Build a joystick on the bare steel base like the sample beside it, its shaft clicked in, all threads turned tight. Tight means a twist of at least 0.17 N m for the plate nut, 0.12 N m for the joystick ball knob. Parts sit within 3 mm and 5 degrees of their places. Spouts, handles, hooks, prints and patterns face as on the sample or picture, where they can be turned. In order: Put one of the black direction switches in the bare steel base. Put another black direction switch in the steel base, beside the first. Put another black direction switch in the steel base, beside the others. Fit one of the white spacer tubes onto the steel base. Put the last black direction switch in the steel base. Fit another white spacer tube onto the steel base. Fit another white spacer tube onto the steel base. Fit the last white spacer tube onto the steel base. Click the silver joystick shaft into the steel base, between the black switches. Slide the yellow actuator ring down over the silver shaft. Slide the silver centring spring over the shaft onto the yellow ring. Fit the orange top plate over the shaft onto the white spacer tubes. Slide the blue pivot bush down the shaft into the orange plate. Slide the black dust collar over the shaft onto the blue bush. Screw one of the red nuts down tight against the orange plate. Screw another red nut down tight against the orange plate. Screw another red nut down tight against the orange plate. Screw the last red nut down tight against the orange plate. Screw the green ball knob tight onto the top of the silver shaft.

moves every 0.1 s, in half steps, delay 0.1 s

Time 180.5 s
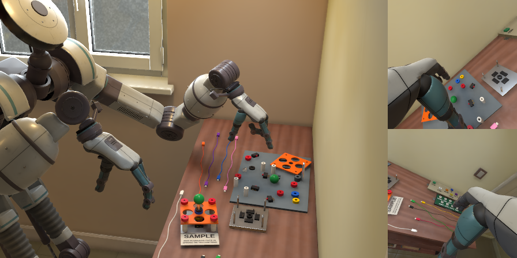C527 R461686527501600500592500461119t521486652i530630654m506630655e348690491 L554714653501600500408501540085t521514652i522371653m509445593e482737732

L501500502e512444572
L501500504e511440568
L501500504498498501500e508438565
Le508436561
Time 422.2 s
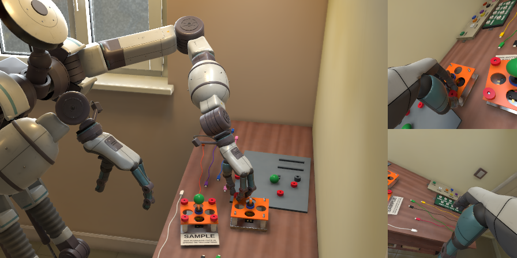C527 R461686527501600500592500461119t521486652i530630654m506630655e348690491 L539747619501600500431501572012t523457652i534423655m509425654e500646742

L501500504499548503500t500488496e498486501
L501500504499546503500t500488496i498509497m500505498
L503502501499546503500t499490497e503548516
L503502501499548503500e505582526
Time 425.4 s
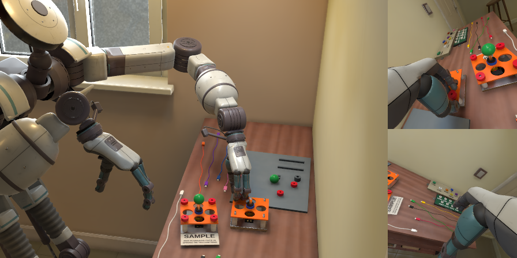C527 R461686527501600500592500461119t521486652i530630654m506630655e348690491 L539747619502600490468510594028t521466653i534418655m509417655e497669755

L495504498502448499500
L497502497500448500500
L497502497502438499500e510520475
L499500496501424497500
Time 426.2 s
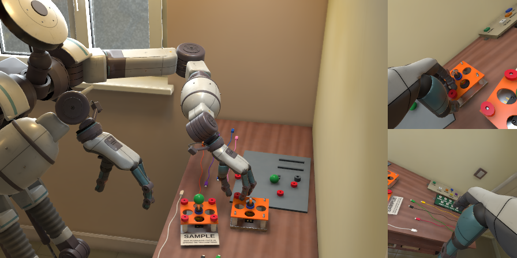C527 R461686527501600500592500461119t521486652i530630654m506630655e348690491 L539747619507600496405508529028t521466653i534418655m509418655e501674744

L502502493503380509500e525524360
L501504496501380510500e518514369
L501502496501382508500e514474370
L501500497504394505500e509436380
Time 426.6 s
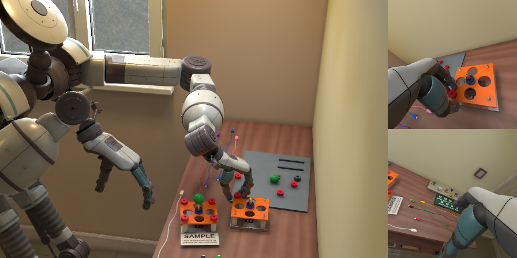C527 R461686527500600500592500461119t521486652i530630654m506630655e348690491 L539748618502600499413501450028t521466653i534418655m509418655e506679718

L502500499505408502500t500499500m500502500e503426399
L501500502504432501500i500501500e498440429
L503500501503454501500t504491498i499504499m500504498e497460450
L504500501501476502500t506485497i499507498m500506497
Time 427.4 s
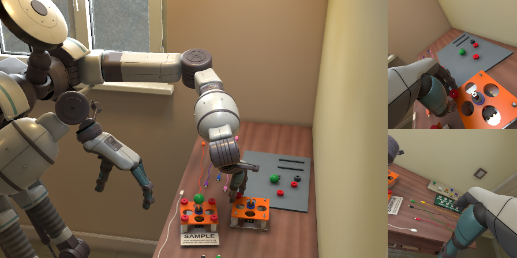C527 R461686527501600500592500461119t521486652i530630654m506630655e348690491 L539748618499600501470501405019t514462652i534419654m509425652e507664697

Lt506507502
L499500498500502500500t502503501i500499500m500500501
L499500498500512500500t499501500m500504500e499476498
L501498497500528500500t498500500m500504500e498454505
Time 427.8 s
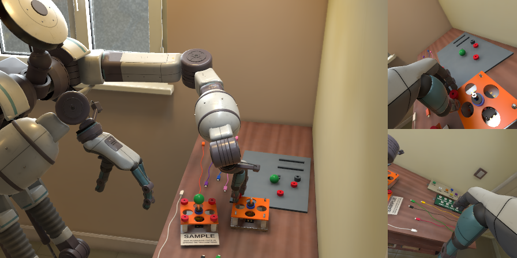C527 R461686527501600500592500461119t521486652i530630654m506630655e348690491 L539748618499600501470501405024t523464653i534419654m509420654e507664697

L499496498500554500500t498500500m500501500
L498498501500574500500t500486497i499506499m500504498e498458549
L497500503500596500500t502472491i498513496m499511494
L499498504498610501500t504464485i497519494m499516492
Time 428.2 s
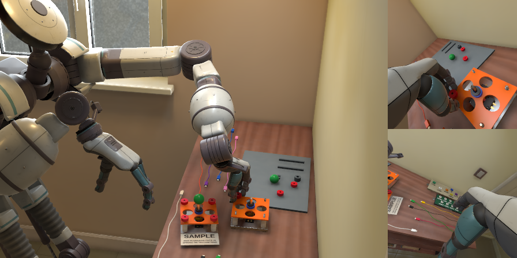C527 R461686527501600500592500461119t521486652i530630654m506630655e348690491 L539748617499600501440501420021t522462653i534419654m509423654e507656701

L499498504498618501500t504470487
L499498504498618501500i497518494m500515494
L501498504498618501500t505471488e479492628
L503498503496616501500t504472488m500513494e474490619
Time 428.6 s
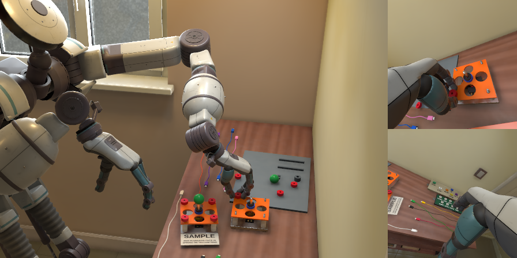C527 R461686527501600500592499461119t521486652i530630654m506630655e348690491 L539748618500600502401500486012t521455651i534421654m508426653e505652722

L503498503496604501500t504473489i498517495m500512495
L501498502496592501500t503475490i498516495m500510495e478492571
L501500502497582503500t503477491i498515495m500509496
L500500500499568503500t502479492i498514495
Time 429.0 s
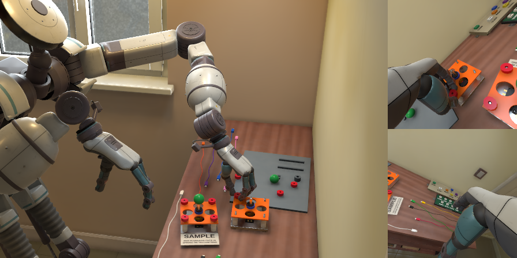C527 R461686527501600500592500461119t521486652i530630654m506630655e348690491 L539747619501600500417500556012t522456652i534421654m509426653e501650741

L502498499499556503500t502480493i498513496m500508497
L500500500499548503500t502481493e497488503
L500500500498548501500
L500500500500548500500t502482494e502526506
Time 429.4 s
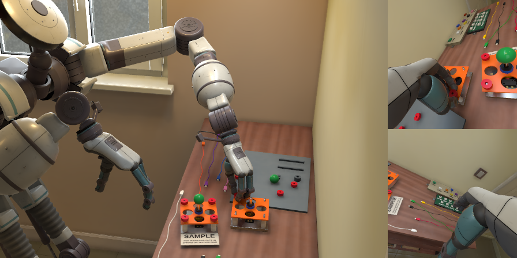C527 R461686527501600500592500461119t521486652i530630654m506630655e348690491 L539747619500600499448500585012t522456652i534421654m509426653e499648745

L500500500501550502500e503562516
L500500500501552502500e504588518
L500502500499552503500t503479493m499509497e504592511
L498500501498552501500e504588501
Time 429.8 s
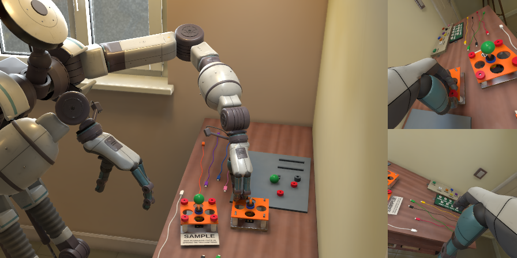C527 R461686527500600500592500461119t521486652i530630654m506630655e348690491 L540747619500600499480501598013t522457652i534421654m509426653e500658747

L498500501500560500500e507594483
L499502498501574502500e508606461
L499502498501584502500t502482494e512602437
L499502498501594502500t502483494m501508497
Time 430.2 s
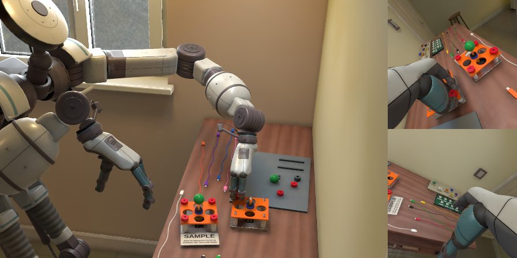C527 R461686527501600500592499461119t521486652i530630654m506630655e348690491 L541747619500600498521502598012t522456652i534421654m508426654e501676744

L499502498503604501500i498512497m501507497
L499502496503604501500t503484495
L497502497504596499500i498511497e518492383
L496500499504574499500t502484495m500506497e514478408
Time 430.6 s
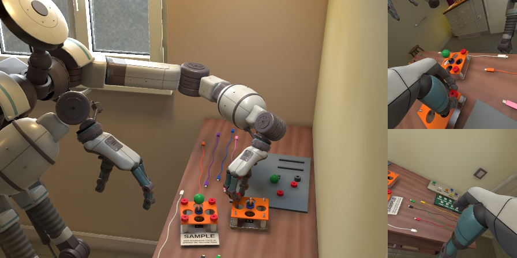C527 R461686527500600500592500461119t521486652i530630654m506630655e348690491 L541747618498600497578503563013t521457652i534422654m509426654e505687725

L496500501504552499500t502486496i498508498m500505498
L497502503504520501500t501493498i499504499m500502499
L498500505504490499500t500499500i500499500m500499500
L500500506504458499500t501500500e496498548
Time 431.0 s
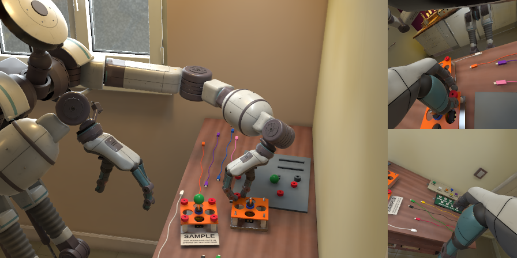C527 R461686527500600500592500461119t521486652i530630654m506630655e348690491 L541747618497600498596503529013t521459653i534423654m509427654e506684712

L501500508504432499500i500498500m500499500
L500500511501410502500t501500500m500499500e483500610
L500500511495392504500t500501500i500498500m500499500e475500634
L500498511491390505500t501505500i500495500m500495500e466498639
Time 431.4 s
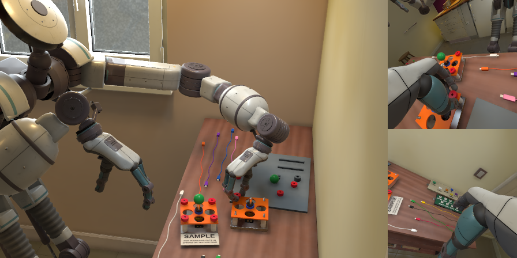C527 R461686527501600500592500461119t521486652i530630654m506630655e348690491 L541747618498600499576502565017t521460653i534421655m509423654e505685725

L499498509489398504500t501506499i500496500m500495499e465488624
L498496505487408500500t501505500m500496499e470466602
L497498503491424499500i499501500
L494500500494438500500m500500501
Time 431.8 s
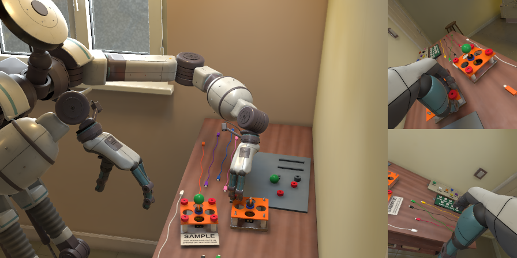C527 R461686527501600500592500461119t521486652i530630654m506630655e348690491 L540747620498600492516508598028t522465653i534416655m509418654e499681748

L496502499497446499500
L496502499499448498500i500501500m500501500e494458519
L496502499499448498500e496454514
L496500499499448498500
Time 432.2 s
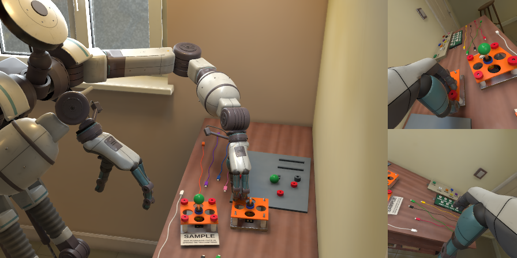C527 R461686527501600500592500461119t521486652i530630654m506630655e348690491 L539747619501600491476509597028t522466653i533418655m509417655e497674755

L495502498499448498500
L497500497499446498500
L497500497502446499500e505514485
L497500497502436499500
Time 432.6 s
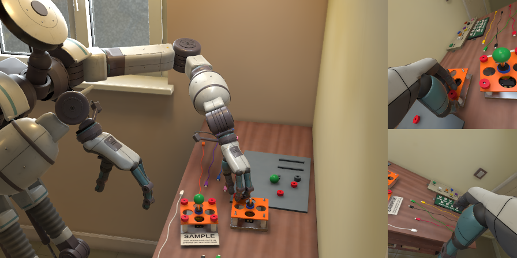C527 R461686527501600500592500461119t521486652i530630654m506630655e348690491 L539747619504600491443510581028t522466653i534418655m509418654e497672756

L496498495501422497500e519518451
L496502495501408497500
L499500492504396499500e536518396
L499502492505386502500e537520369
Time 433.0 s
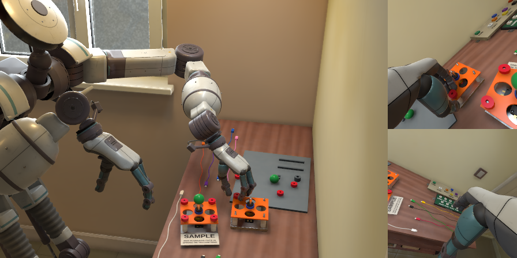C527 R461686527500600500592500461119t521486652i530630654m506630655e348690491 L538747619508600494410509542028t522466653i534418655m509418654e500676748

L500502489505382509500e533522357
L503502490502380512500e523524360
L502506495501380510500e519494366
L503500497502384506500e515448372
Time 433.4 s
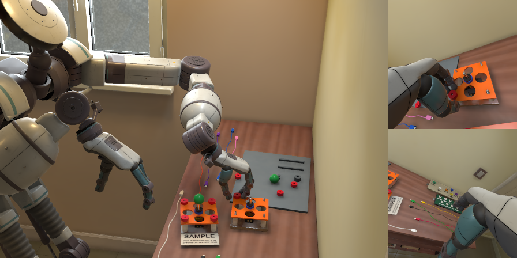C527 R461686527500600500592500461119t521486652i530630654m506630655e348690491 L539748618503600499407502465028t522466653i534418654m509418654e506681723

L502500499503396503500e509422387
L503498501505414502500t500498500i500501500m500502500e503424406
L503500501504436501500t501495499e499444430
L504500501503458501500t504486497i499505499m500505498e497466456
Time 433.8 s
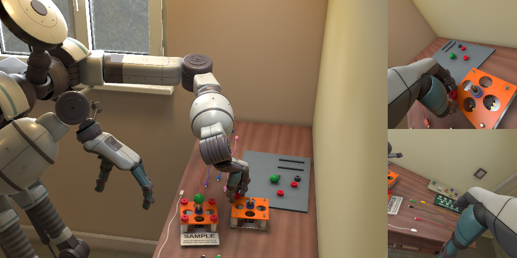C527 R461686527500600500592500461119t521486652i530630654m506630655e348690491 L539748617500600500453500412028t518467653i534419654m509418654e507669702

L506500500501478502500t507480495i499508498m500508497
Lt508482496m500506498
Lt507489498
Lt504497500i500502500m500499501
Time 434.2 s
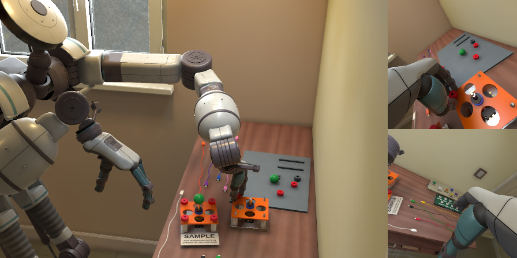C527 R461686527501600500592500461119t521486652i530630654m506630655e348690491 L539748617499600501471501404015t517458651i533422654m509424652e507665697

Lt504503501i500500501m500497501
L500500500t503502501m500497501
hold
Lt500499500i500501499m500500501
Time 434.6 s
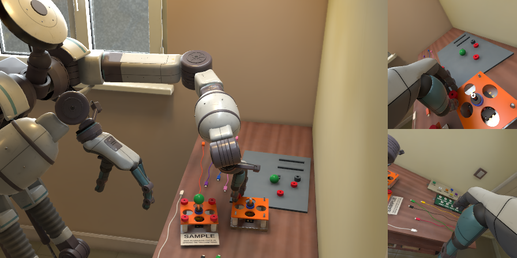C527 R461686527501600500592500461119t521486652i530630654m506630655e348690491 L539748617499600501471501404019t521461652i534421655m509422653e507665697

Lt501498500i500502499
Lm500501500
L500500500500506500500t501494499i499504499m500503499
L500500500499518498500t502489497i499507498m500505498e499470504
L501498502499538498500t502486496i499508498m499507498e499452515
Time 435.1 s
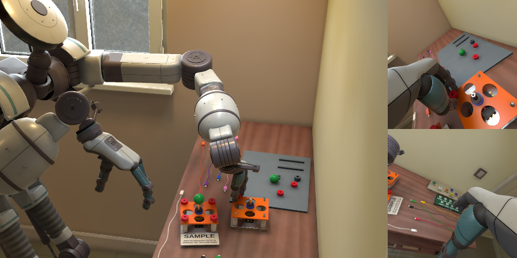C527 R461686527501600500592500461119t521486652i530630654m506630655e348690491 L539748617499600501468501405017t521460652i534422654m509423654e507665697

L498498501500560500500t502483494i499510497m499507497
L499498503500582500500t502479493i498511497m499509497e499462558
L499498503498602501500t503476491i498513496m500509496
L498498505498614501500t503474490i497515495m500511495
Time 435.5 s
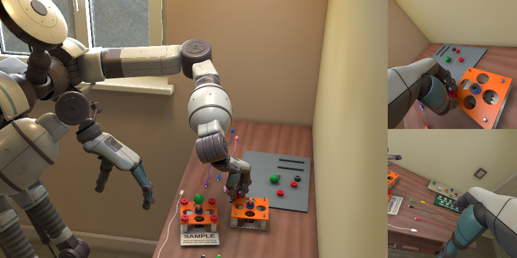C527 R461686527501600500592500461119t521486652i530630654m506630655e348690491 L539748617500600501430501429013t521458652i534423654m508425653e507657703

L498498507498620501500t504470488i497516494m500512494
L500498506498620501500t504469487i497517494m499513494e482490631
L501498508498620501500e475490629
L503498508496614501500e473494616
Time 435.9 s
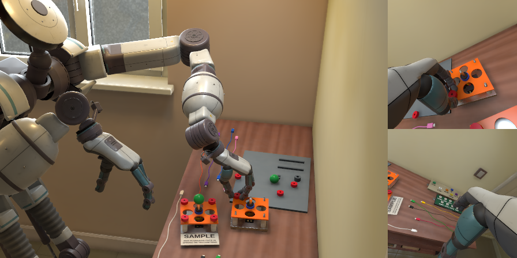C527 R461686527501600500592500461119t521486652i530630654m506630655e348690491 L538748618500600501400500504012t521457652i534424654m508425653e505653725

L503498508496602501500e475496591
L502500506496590501500e479490567
L503500503497576503500
L503500503499562503500
